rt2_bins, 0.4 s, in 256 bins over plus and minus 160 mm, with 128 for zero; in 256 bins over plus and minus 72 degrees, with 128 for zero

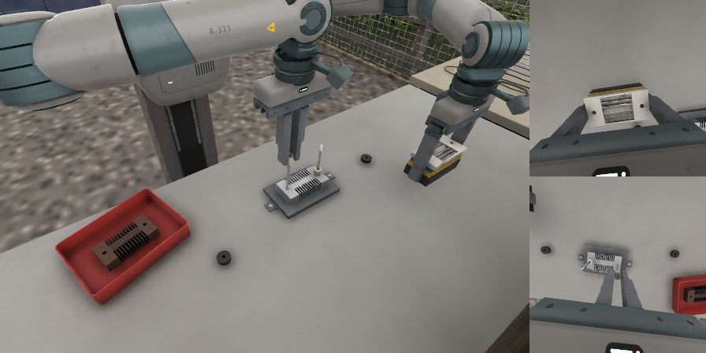R 578 10 131, 0 -1 -100, -1 -100 1, 16. L 726 301 67, 0 0 -100, -2 -100 0, 110. Base. Camera 927 -278 512, -60 39 -70, 56 83 -1

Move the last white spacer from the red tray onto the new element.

0 128 128 121 128 128 128 237 128 128 128 128 128 128 57 128 128 128
